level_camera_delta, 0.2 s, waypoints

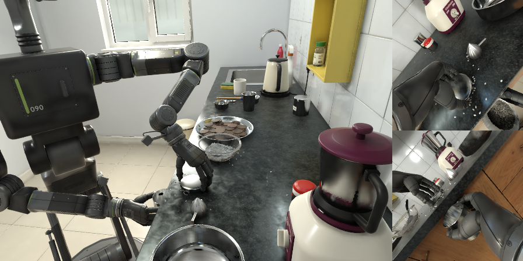R -138 556 659, 84 9 54, 54 0 -84, 68, tips 15 6 125, 21 88 125, 4 89 125, -12 90 121, -28 89 109. L -42 484 650, -1 100 -2, -85 0 52, 72, tips 15 -2 124, 22 -89 125, 4 -89 125, -13 -82 121, -28 -84 109. Camera 1410, -3 42 91, 100 6 0

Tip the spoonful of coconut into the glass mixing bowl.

R500500500500500500485t501522499i500488500m500494499r500496500l500500500 L483500498500498500485t501469498i499518499m500509499r500503499
